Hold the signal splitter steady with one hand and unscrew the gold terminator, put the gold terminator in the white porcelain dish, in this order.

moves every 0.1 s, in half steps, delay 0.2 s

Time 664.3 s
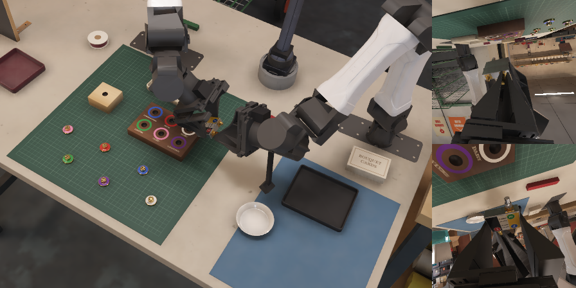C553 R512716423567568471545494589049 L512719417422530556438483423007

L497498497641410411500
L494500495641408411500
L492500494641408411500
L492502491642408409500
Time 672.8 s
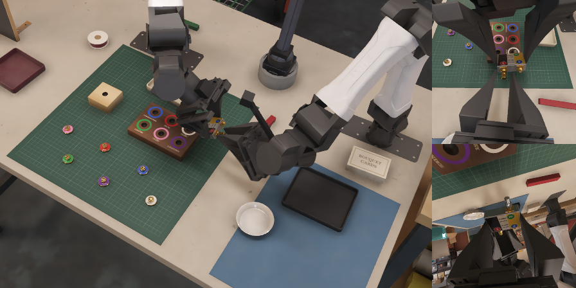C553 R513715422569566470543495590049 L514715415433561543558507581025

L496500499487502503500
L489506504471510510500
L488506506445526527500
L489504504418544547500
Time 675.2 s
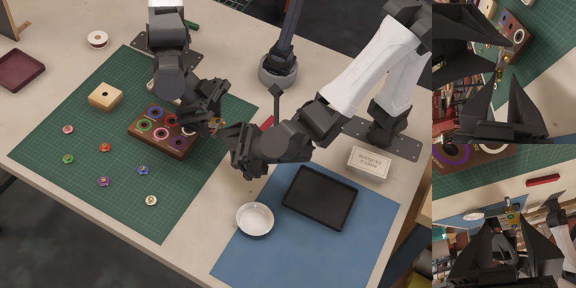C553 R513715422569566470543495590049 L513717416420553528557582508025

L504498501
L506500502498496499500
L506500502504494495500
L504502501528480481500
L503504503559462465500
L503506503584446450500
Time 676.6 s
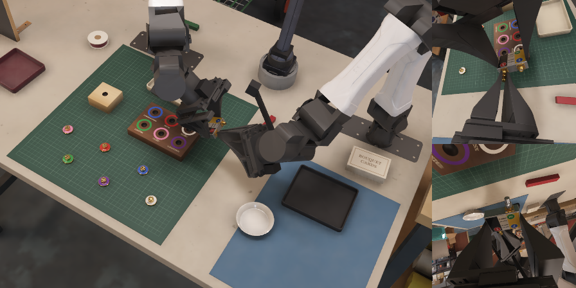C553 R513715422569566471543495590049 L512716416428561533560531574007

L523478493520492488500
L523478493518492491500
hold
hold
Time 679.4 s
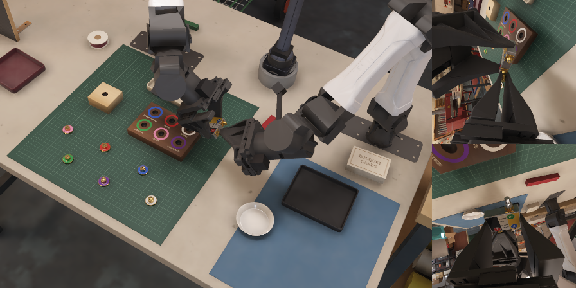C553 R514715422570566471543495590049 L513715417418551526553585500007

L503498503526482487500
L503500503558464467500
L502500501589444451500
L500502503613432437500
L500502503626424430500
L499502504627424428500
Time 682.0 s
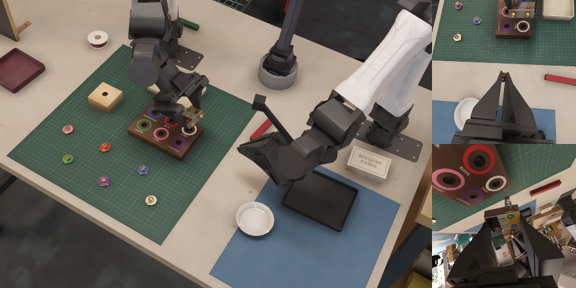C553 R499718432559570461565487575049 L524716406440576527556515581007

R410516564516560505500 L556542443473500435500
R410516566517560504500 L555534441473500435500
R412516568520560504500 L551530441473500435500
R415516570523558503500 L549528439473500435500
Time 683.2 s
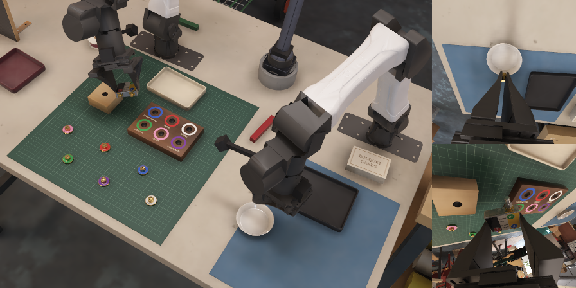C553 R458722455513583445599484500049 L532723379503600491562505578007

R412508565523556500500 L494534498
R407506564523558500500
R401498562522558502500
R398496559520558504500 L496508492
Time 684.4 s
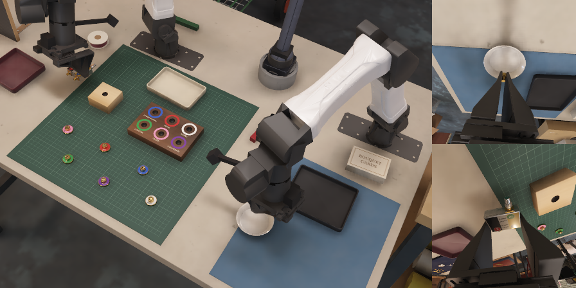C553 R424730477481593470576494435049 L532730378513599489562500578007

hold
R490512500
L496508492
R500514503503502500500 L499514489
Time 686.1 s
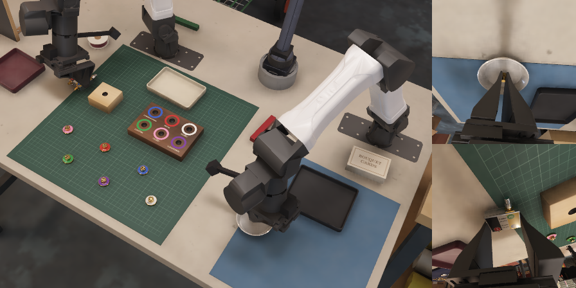C553 R424738477480593471573494432049 L533740378514598490562500579007

hold
hold
R490522510
L512518494
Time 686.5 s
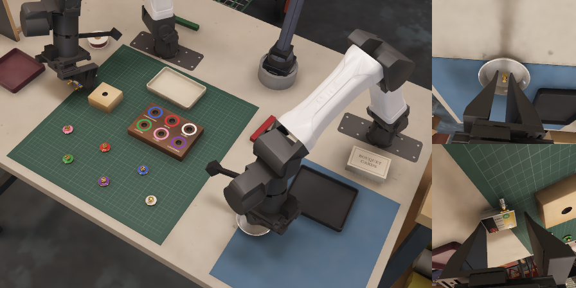C553 R425738476481593469573493432066 L533740378513599489562501579021

R490514510 L512510494
R488502508 L512498494
R490478510 L512476494
R490454510 L512450494
R490428510 L513426493
R491408508 L512406492
R492408507 L510406490
R501428508503500503500 L515416494
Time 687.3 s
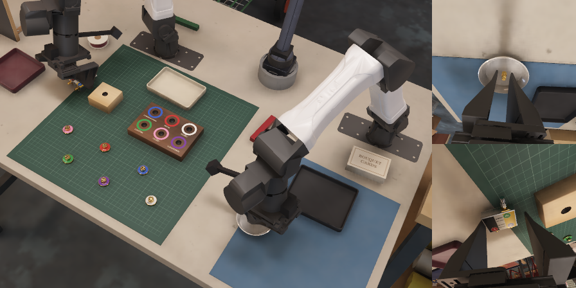C553 R425736477481594470573493432066 L533738378514598490562499579021

R510456513
hold
hold
L511464493
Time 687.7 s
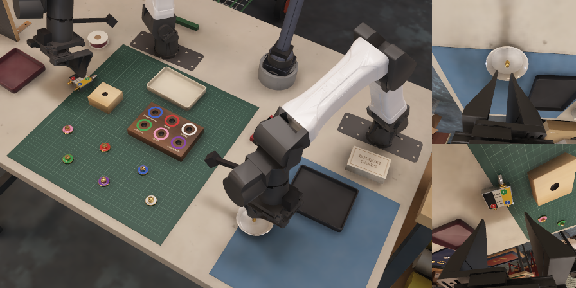C553 R423725476478593469573495432066 L533730377514598490561499579021

hold
hold
hold
hold
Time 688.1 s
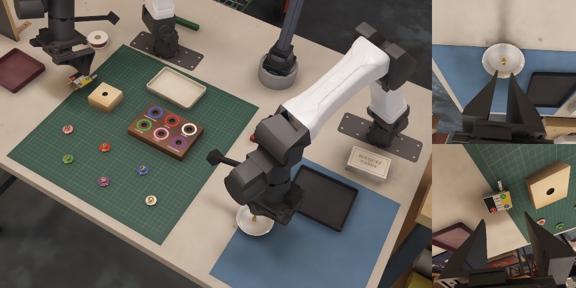C553 R425725477481594471573494432066 L534729378516598491561497579021

hold
hold
hold
hold
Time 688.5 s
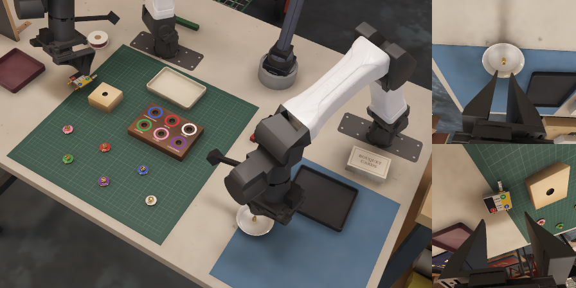C553 R425725477481594471573494432066 L534729378516598491561497579021

hold
hold
hold
hold
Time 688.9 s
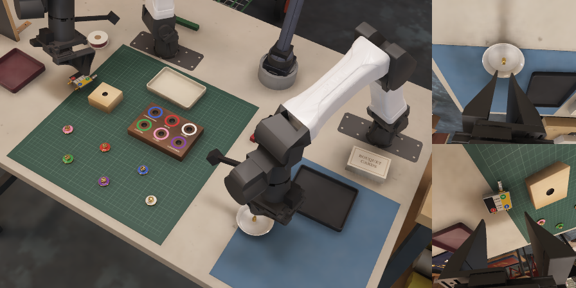C553 R425725477481594471573494432066 L534729378516598491561497579021

done
